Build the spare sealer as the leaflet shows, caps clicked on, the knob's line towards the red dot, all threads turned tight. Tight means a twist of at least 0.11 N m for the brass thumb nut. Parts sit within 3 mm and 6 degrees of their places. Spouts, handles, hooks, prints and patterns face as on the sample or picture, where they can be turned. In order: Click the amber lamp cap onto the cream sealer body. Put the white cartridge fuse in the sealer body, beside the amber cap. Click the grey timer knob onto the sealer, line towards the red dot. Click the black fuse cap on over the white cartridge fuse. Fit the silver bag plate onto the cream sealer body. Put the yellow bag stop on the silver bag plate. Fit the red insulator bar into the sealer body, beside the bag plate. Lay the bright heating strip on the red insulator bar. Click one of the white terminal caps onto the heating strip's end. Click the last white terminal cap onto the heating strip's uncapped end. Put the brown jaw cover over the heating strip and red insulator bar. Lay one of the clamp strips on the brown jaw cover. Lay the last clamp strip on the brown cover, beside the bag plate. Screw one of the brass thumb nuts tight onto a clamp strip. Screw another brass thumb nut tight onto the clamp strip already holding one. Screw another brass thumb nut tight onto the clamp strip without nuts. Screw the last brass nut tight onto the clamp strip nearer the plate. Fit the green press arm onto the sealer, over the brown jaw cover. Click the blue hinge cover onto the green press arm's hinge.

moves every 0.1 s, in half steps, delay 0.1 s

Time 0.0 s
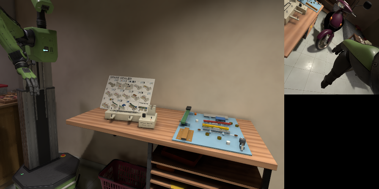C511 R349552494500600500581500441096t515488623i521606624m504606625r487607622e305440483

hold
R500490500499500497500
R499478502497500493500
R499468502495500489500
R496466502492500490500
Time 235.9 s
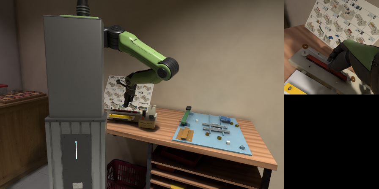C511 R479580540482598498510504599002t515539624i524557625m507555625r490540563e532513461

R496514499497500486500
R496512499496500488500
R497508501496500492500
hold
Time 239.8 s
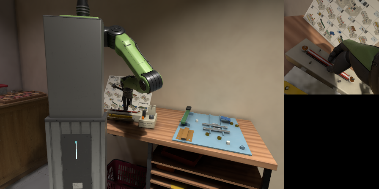C511 R478585540493600496511505599015t515532625i524562625m506563625r490540566e515526453

R503474499505498522500
R500480500500498522500
R499486502497498515500
R499492502497500508500
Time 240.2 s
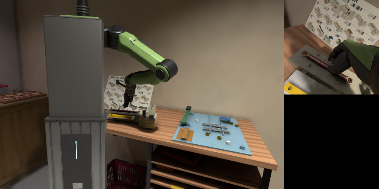C511 R478579540480598498509504600015t515532625i524562625m506562625r490540566e533511462

hold
hold
hold
hold
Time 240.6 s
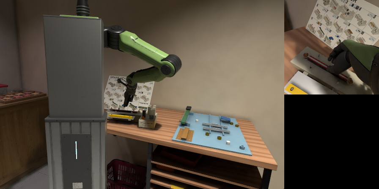C511 R478578540476597497509505599015t515532625i524562625m506562625r490540566e537508466

Rt500495501i500506502m500497498
Rt500482502i498521503m499486485
Rt500467501i497534501m499482468
Rt500463498i494535497m499488459
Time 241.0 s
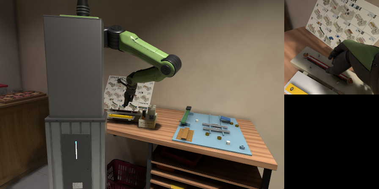C511 R478578540476597497509505599028t515521626i523576628m506552615r490540566e537508466

Rt501473496i494523495m501496470
Ri495510497m501499485
Rm501499494
Rm500500495
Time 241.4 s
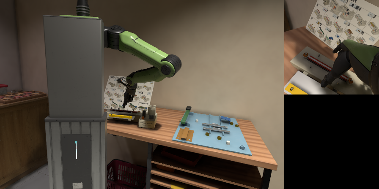C511 R478578540477597497509505599070t515489623i516605624m506543578r490540566e537508466

R501500503t499503501i499491502
R508494520502506501500t500511501i500489501
R519486541503514499500i500485501
R535478564503528495500t500512500i500489500
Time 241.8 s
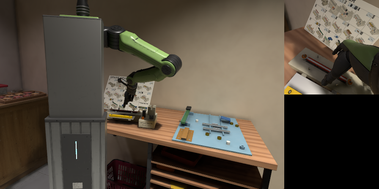C511 R479578542476597498512504599059t515495625i515595625m506543574r490540566e538507467

R552474575504538493500t500511500i500488500
R568476568503546488500t500513500i500488500
R579482554503550481500t500513500i500488500
R583484540501552477500t500511500i500488500
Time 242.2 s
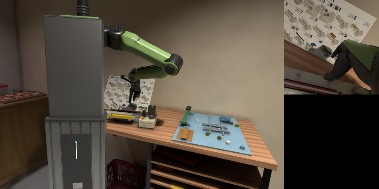C511 R491573556483598506539501592037t515510624i515580625m506543574r490540566e543506480

R585484532501552477500t500510500i500495500
R585480532503552478500t500509500i500495500
R584476536503554478500t500499500m500500499r500500499
R586472537504554479500t500501500m500501500r500499500
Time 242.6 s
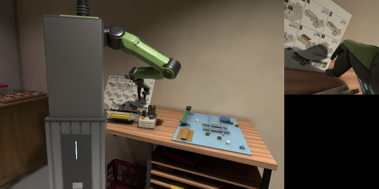C511 R510569563502599510569491572021t515522625i515571626m506543574r490540566e541512484

R587470535504554479500t500502499i500497499r500499500
R591470533503552481500m500500499r500500499
R593472530502552482500t500501500i500499500m500500501r500501500
R591474526501552484500t500501500i500499500m500500499r500501499
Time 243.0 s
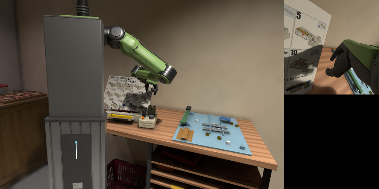C511 R528564570519598509589479541018t515523624i516568625m506544573r490540565e538520492

R583474523500548486500m500500499r500500499
R566476520499538490500i500501500m500500501r500500501
R549478516502528494500t500501500i500499500m500500501r500500501
R527486506502516497500m500500499r500500499
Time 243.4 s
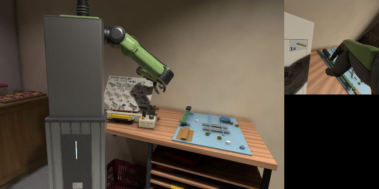C511 R544559575529596501595472512017t515524624i516569625m506543574r490540565e536523502

R512494500501506498500
Rt499499500i499501500m500500501r500500501
Rt499500500
B500500499
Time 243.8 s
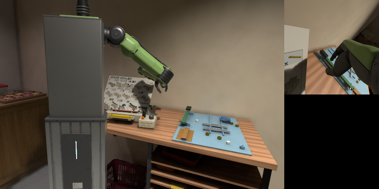C511 R546558575530595500595470507017t515524624i515568625m506543573r490540565e536523505

B496500491
B489500475
B482501458
B476501448
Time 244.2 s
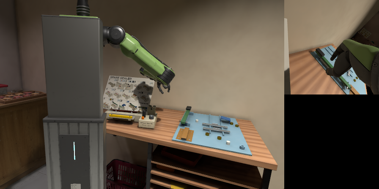C511 R552558566530595498595470502017t515524624i515569625m506543574r490540566e537523498

R501498491 B473501442
B472501441
R497498501500500500500 B474501443
B478500452
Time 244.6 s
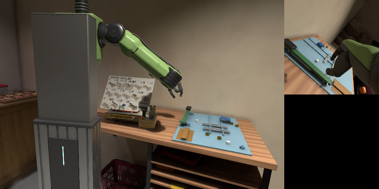C511 R566558529529595493594470484017t515524624i515569625m506543574r490540566e539523467

B484500466
R499500504 B492500481
hold
R500500507
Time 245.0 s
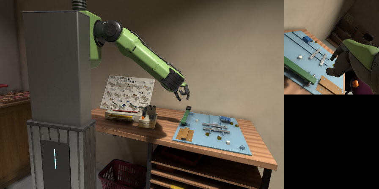C511 R569558511528595491592470476017t515524624i515569625m506543574r490540566e537523448

hold
hold
hold
hold
